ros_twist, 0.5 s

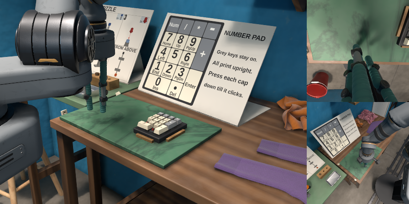R 453 24 849, 0 0 -100, 54 -84 0, 32. Camera -237 -482 1197, 83 41 -37, 44 -90 1

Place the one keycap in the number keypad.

twist: {linear: {x: 0.031, y: 0.229, z: -0.001}, angular: {x: 0.00, y: 0.00, z: -1.04}}
gripper: {position: 0.032}
